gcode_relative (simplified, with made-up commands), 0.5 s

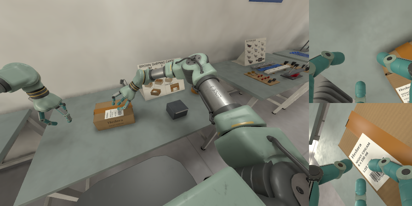R 620 -7 159, 9 72 -69, -9 -68 -73, 30, tips 0 -23 147, 19 11 146, -20 12 147. L 599 264 179, -5 -3 -100, 99 -16 -5, 56, tips 0 36 146, 31 -18 147, -31 -18 147. Base. Head -23 42. Camera 104 -32 596, 68 -30 -67, -40 -92 0

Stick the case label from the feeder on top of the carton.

T1 G91 G1 X8.1 Y61.4 Z-38.9 A-1.7 B-0.1 C0.0 S29.8
T2 G91 G1 X0.1 Y0.6 Z-0.3 A0.0 B0.0 C0.0 S55.6
